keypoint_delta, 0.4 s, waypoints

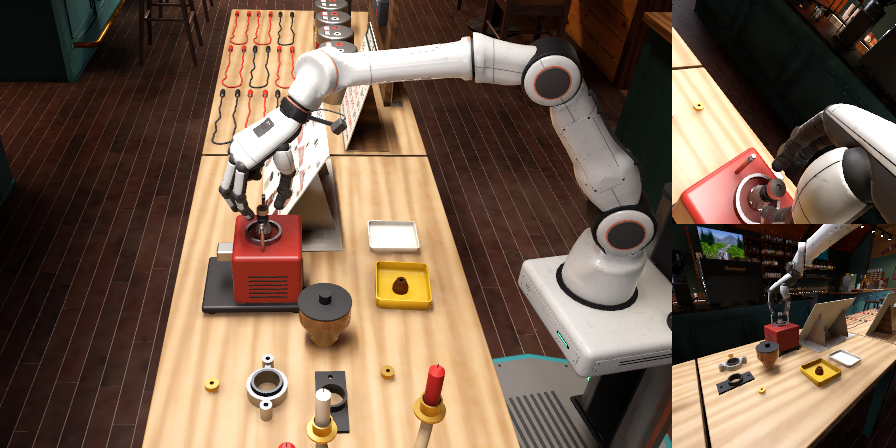R -120 775 1095, -1 100 0, -90 -1 -43, 47, tips 22 30 177, 33 96 178, 9 99 178, -14 57 94, -30 55 85. Base. Camera 1780, 2 60 80, 100 -4 0

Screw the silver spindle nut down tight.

R500500500484500493516500508t500509499i500494499m500492499r500500500l500500499 B500500500
